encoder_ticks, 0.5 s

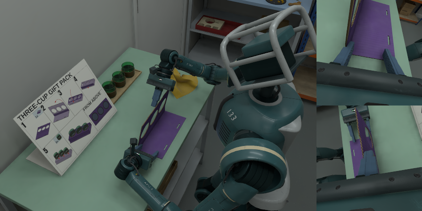R joints 32 43 -16 120 -95 91 -27, 418 -156 1017, 17 64 -75, 97 -25 1, 0. L joints 27 15 -32 86 -94 82 -72, 415 -24 867, -22 -86 -47, -97 25 0, 68. Torso joints 407. Base. Camera 206 772 1914, 15 -71 -69, -98 -21 0
2410,2535,1863,3414,962,3084,1740,0,2354,2217,1680,3028,975,2977,1229,68,407,0,0,2048

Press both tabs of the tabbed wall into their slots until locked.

2314,2547,1884,3491,933,3054,1750,42,2353,2219,1669,3015,953,2974,1225,68,406,0,0,2048
